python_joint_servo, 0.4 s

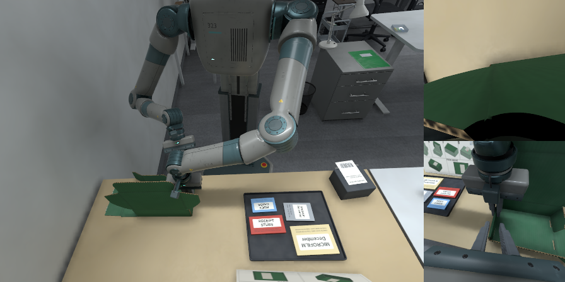R joints 14 36 -48 130 16 -74 43, 495 -111 113, 55 32 -77, 35 -93 -13, 28. L joints 70 2 -104 76 73 -72 93, 567 -80 54, 0 0 -100, 25 -97 0, 9. Torso joints 846. Base. Camera 924 197 883, -62 -25 -74, -28 96 -9
right.servo_j([0.237, 0.626, -0.832, 2.274, 0.272, -1.293, 0.755])
right.gripper.move(0.028)
left.servo_j([1.227, 0.039, -1.817, 1.327, 1.279, -1.249, 1.630])
left.gripper.move(0.009)
torso.move(0.846)
base.move(0.000, 0.000, 0.000)

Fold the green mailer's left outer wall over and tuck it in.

right.servo_j([0.236, 0.619, -0.835, 2.277, 0.267, -1.299, 0.756])
left.servo_j([1.224, 0.038, -1.818, 1.323, 1.278, -1.247, 1.629])
left.gripper.move(0.008)
